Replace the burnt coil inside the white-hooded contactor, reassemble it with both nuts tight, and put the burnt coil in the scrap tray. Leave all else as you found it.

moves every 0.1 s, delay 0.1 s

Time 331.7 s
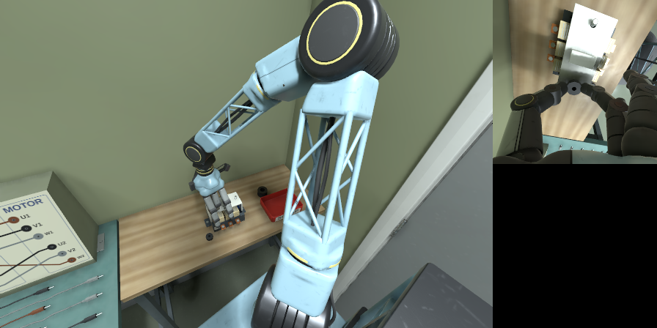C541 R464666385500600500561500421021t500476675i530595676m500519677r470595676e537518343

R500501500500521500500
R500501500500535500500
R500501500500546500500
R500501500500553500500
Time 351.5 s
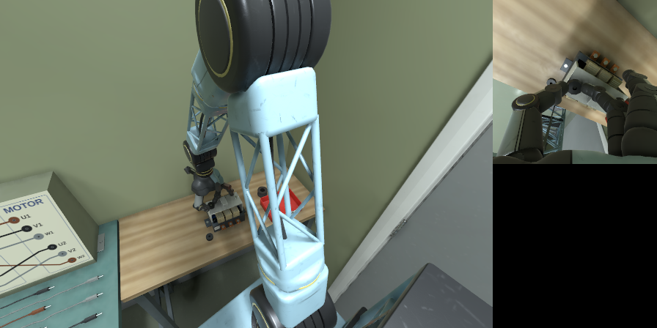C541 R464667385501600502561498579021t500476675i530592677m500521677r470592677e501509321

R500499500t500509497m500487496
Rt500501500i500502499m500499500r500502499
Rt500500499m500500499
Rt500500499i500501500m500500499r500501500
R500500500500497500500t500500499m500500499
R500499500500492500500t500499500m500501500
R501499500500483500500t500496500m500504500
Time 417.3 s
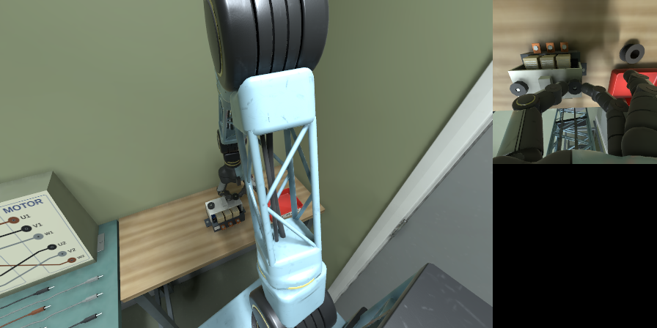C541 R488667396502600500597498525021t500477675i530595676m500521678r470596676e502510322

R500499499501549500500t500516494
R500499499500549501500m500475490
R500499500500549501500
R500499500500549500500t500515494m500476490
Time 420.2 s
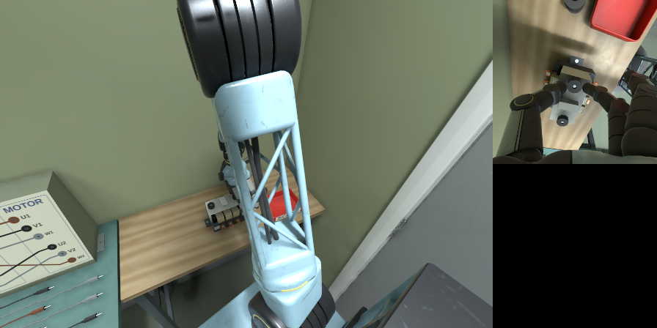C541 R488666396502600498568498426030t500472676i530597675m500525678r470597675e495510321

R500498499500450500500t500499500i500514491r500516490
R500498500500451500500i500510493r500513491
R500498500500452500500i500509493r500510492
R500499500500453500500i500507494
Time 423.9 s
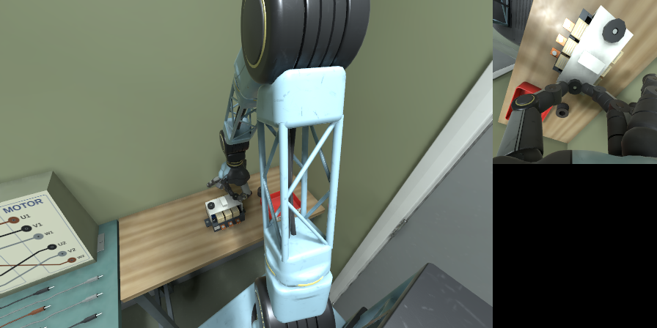C541 R488667396499600501424499566021t500477675i530619662m500521677r470617664e512509325

R500499500500546500500t500530486i500492506m500455474r500493505
R500499500501546500500i500492505m500454474r500493505
R500499500501546500500i500492505m500455474r500495503
R500499500500545500500t500529487i500492505m500455475r500499500e496499497
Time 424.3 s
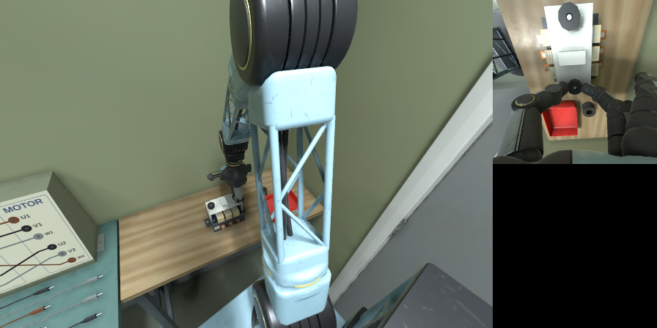C541 R488667396500600502478498597021t500477674i530609669m500521677r470608670e508509324

R500499500500546501500i500492505m500456475r500501499
R501499500500546501500t500528487i500494503r500497501
R500499500500546500500i500497501m500457476r500495503
R500499500500546500500
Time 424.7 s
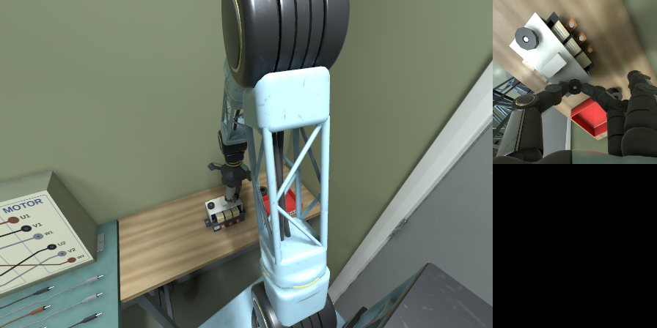C541 R488667396501600502540498592021t500477674i530600674m500521677r470606671e506509323

R501499500500547500500i500497501r500495503
R501499500500548500500i500496502r500497501
R500499500500548500500
R500499500500548500500r500499500
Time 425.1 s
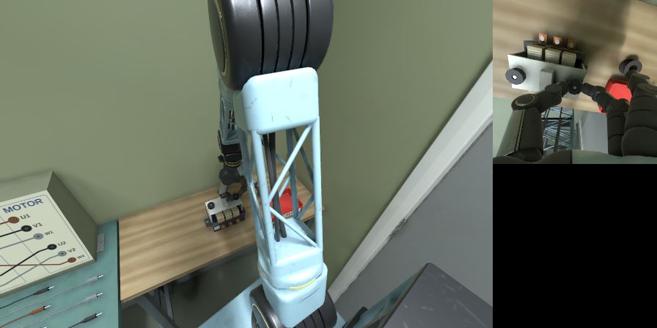C541 R488667396502600501588498548021t500477674i530597675m500521677r470599675e502510322

R500499500500548500500r500497501
R500499500500549500500
R501499500501549500500m500457477r500496501
R501499500501550500500
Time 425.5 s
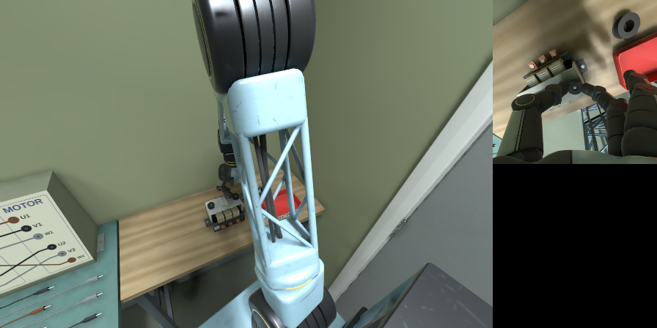C541 R488667396502600499598498482021t500477674i530595676m500521677r470597675e498510322

R501499500500550500500
R500499500500546501500
R500499500500540500500
R500499500500530500500t500527488m500458477
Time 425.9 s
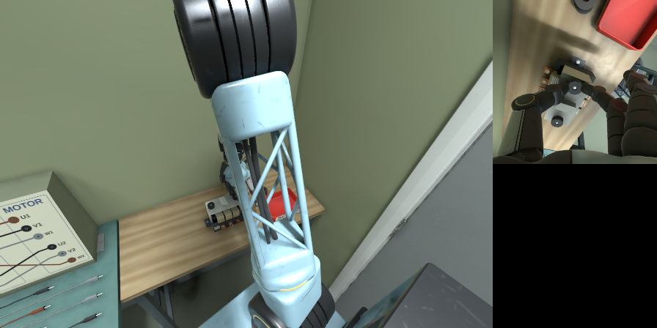C541 R488667396501600499565498424021t500477674i530595676m500521677r470594676e494511321

R500499500500519500500m500459478
R501499500500510500500t500526488
hold
R500499500500501500500
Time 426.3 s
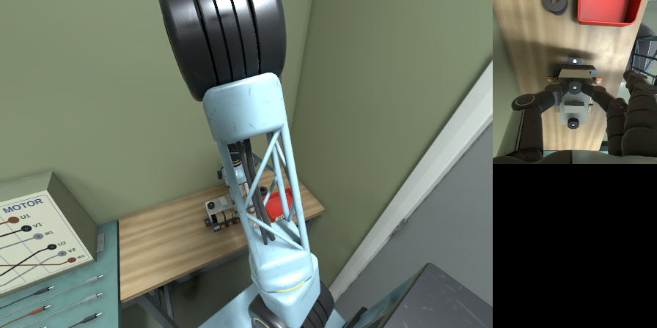C541 R488667396501600498539498408021t500477675i530595676m500521677r470594676e491511321

hold
hold
Rt500514495m500478491
R500499500500499500500t500499500m500499500
Rm500501500
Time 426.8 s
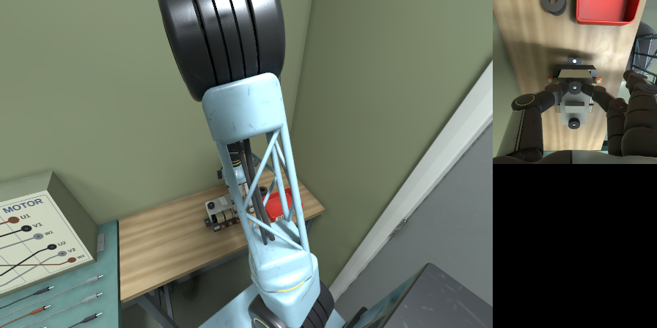C541 R488667396501600498538498408022t500476675i530595676m500521677r470594676e491511321

R500499500500498500500
R500498500500495500500t500500499
R500497499500488500500t500499500i500502499m500500499r500502499
R500497499500473500500t500495500i500505497m500505500r500506498
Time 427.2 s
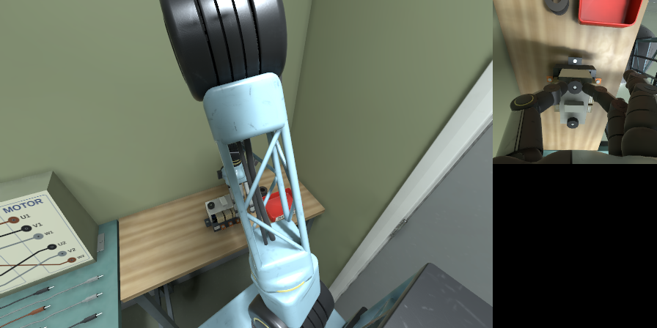C541 R488667396501600498543498410026t500475675i530595676m500524678r470594676e492511320

R500498499500459500500t500494501i500517491m500507500r500517491
R500498500500451500500i500517490m500505501r500520489
R500497500500451500500i500516489r500519488
R500497500500451500500i500512491r500513490
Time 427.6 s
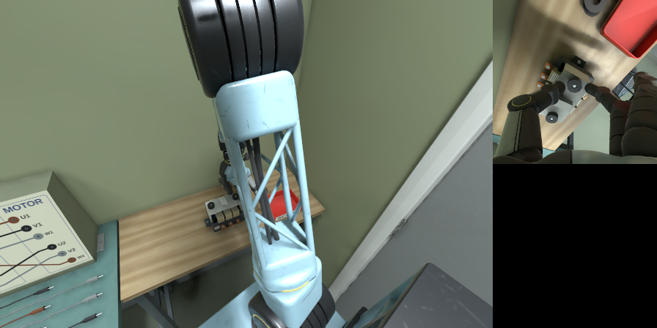C541 R488666395502600499585498447036t500470675i530611668m500529678r470612667e495510320

R500498500500451499500i500511491r500509493
R500499500500452500500i500508494
R500499500500453500500r500503497
R501500500500453500500r500501499
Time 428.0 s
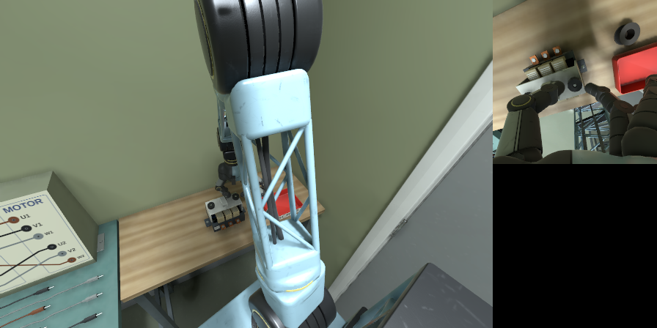C541 R488665396502600500599498512037t500469675i530624658m500529678r470624658e500509320

R500500500500453500500
R500500500500454500500
R500500500500454500500
R501501500500453500500
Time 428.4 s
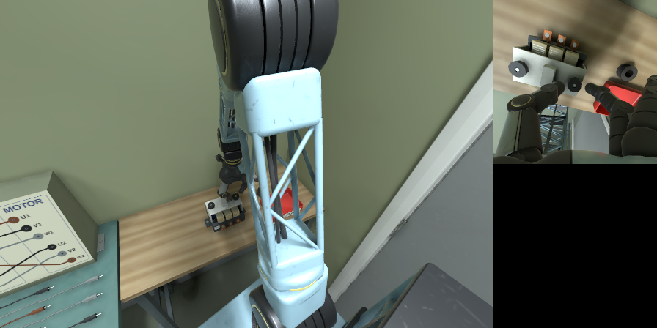C541 R488665396501600501572498570037t500469675i530624657m500529678r470625657e503509321

R500502500500453499500
R501503500500454499500
R500503499500454500500
R501503499500457500500
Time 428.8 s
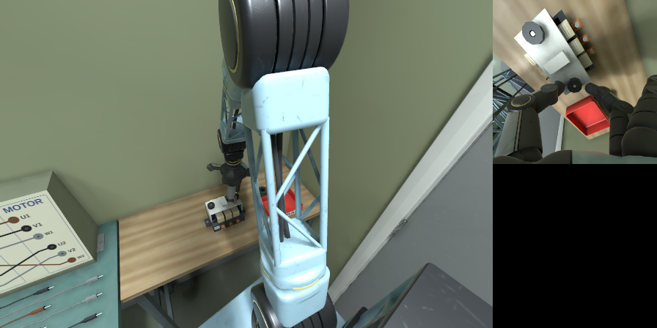C541 R488666396501600502515498599037t500469675i530624657m500529678r470625657e506509322

R501502500500462500500
R500502500500472500500
R499502500500482500500
R500502500500491500500
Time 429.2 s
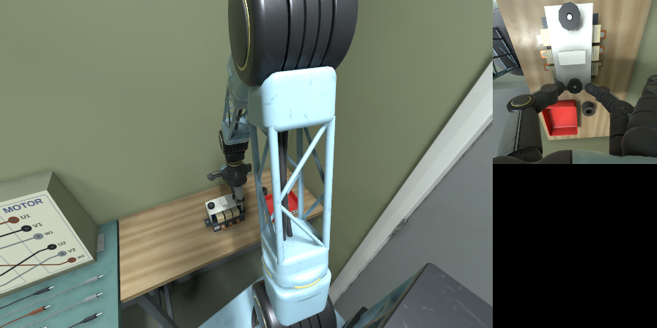C541 R488667396500600502467498594037t500469675i530624657m500529678r470625657e509509323

hold
hold
hold
hold
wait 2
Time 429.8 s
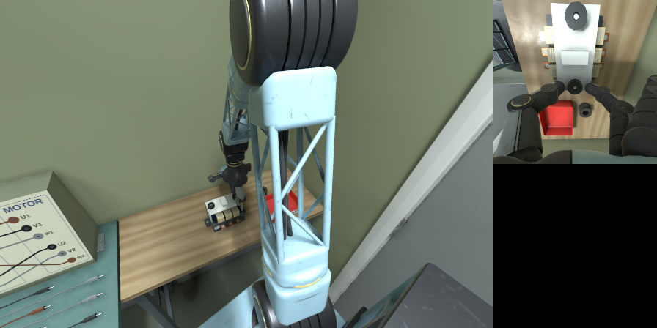C541 R488667396500600502462498593037t500469675i530624657m500529678r470625657e509509324

R500501500
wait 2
Rt500501501m500497500
Rt500504501m500495500
Rm500494500
R500501500500501500500t500505500m500495500
Rt500506500m500495500
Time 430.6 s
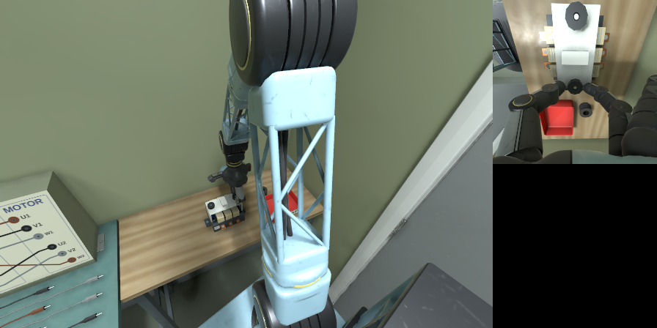C541 R488667396500600502462498593031t500471676i530624657m500525678r470625657e509509324

R500501500500503500500t500505499m500494498
R500501500500512500500t500514495i500497502m500477491r500495505
R500501500500523500500t500518492i500493506m500470486r500493506
R500500499501535500500t500518492i500493506m500470486r500493506
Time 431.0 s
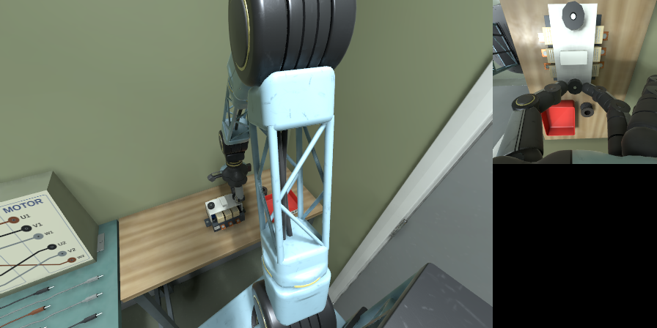C541 R488667396500600501469499595023t500476676i530623658m500522678r470624658e508509324

R500500499501542500500t500520492i500492506m500468485r500492506e496499498
R500500499501546501500t500522490i500492506m500464482r500492506
R500500500500546501500t500522490i500492506m500463481r500492506
R499500500500546500500i500492505r500492505
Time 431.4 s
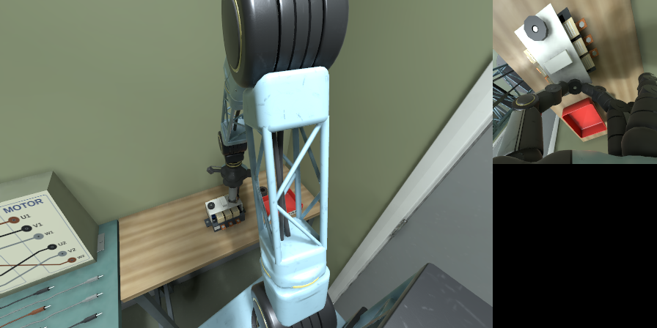C541 R488668396501600502523498597021t500477675i530614666m500521677r470614666e506509323

R499500500500546500500t500523490i500492505m500462480r500492505
R500500500500546500500m500461480
R500500500500547501500i500494503m500461479r500494503
R500500500500548500500i500495503r500495503
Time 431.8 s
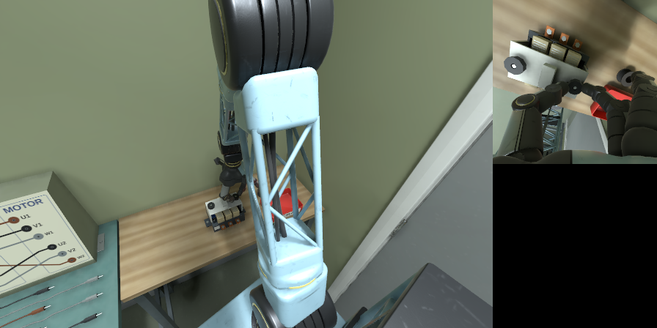C541 R488668396502600501577498564021t500477675i530605672m500521677r470605672e502510323

R500500500501548500500i500495502m500461480r500495502
R500500500501548500500t500524489i500496502m500461479r500496502
R500500500500547500500
R500500500500545500500i500496502r500496501
